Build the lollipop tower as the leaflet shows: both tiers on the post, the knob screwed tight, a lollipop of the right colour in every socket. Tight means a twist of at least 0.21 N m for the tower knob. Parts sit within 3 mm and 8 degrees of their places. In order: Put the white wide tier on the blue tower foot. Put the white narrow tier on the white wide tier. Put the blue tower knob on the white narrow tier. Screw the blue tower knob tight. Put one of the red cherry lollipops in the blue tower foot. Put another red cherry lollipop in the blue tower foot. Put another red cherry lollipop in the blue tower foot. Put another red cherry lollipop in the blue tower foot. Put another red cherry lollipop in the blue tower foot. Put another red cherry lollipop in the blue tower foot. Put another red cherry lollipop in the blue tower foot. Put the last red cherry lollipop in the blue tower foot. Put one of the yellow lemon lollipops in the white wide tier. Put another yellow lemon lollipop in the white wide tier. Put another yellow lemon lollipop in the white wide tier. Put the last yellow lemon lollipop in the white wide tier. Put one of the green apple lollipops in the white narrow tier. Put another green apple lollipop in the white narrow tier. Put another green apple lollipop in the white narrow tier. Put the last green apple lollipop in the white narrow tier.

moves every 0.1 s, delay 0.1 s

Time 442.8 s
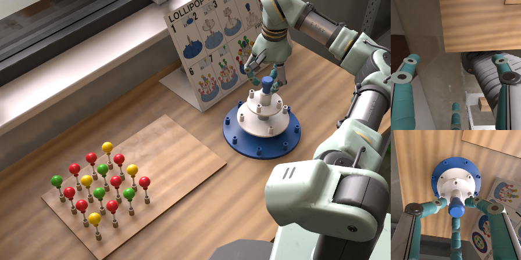C548 R545735505500600500449500586040t500472647i525514646m476514646e599692462 L438696315500600500529500596142t500582647i571459647m429459647e445649246

R501498499500440500500
R501498499500436500500
R501498499500435500500
R501498499500435500500e500491501
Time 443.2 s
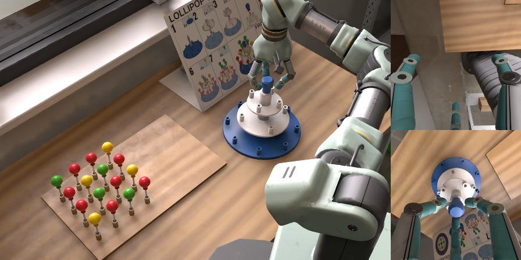C548 R545735505500600500406500533041t500471646i525514646m475514646e600689462 L438696315500600500529500596142t500582647i571459647m429459647e445649246

R500498499500435500500
R500498498500435500500
R500498498500435500500e499493501
R501498498500435500500
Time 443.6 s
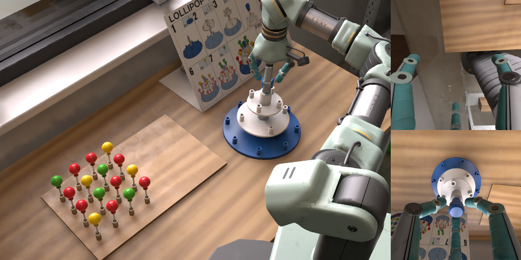C548 R545735505500600500410500457041t500471646i525514646m475514646e601686462 L438696315500600500529500596142t500582647i571459647m429459647e445649246

R501498499500435500500
R501498499500435500500
R501498499500435500500e498493501
R500498499500435500500
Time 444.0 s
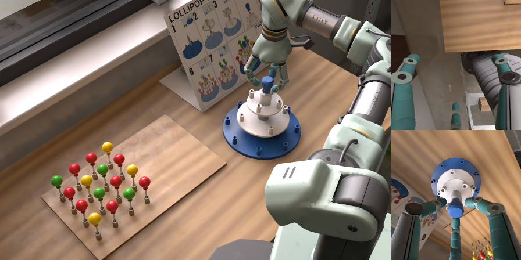C548 R545735505500600500467500406041t500471646i525514646m475514646e601683462 L438696315500600500529500596142t500582647i571459647m429459647e445649246

R500498499500435500500
R501498499500435500500
R501498498500435500500e500494500
R501498499500435501500
